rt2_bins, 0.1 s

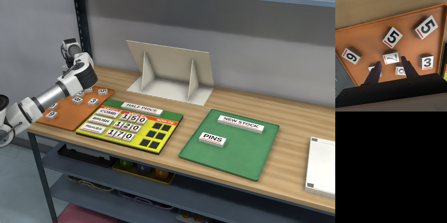R 693 345 933, 0 1 -100, 53 -85 -1, 54. Base. Camera 103 -1171 1801, 51 67 -55, 79 -61 -1

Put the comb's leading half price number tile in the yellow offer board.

0 128 128 124 128 128 127 130 128 128 128
